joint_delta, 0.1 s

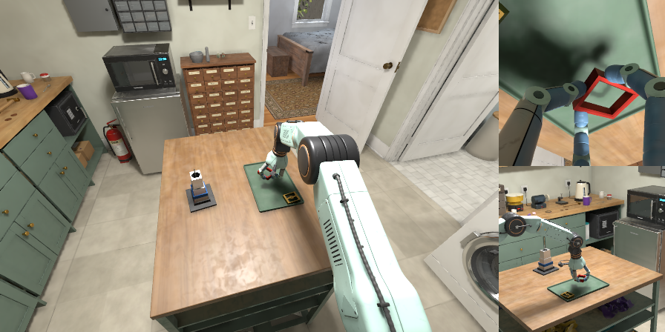R joints 10 60 55 8 54 -42, 692 -94 51, 14 8 -99, 87 46 16, 35, tips 0 -3 144, 32 17 146, -32 18 146. Torso joints 318. Base. Head -15 41. Camera 50 188 718, 73 -20 -66, -26 -97 0

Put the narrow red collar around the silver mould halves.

R491488515497495518485t500508495i483492495m517492494 B500500500
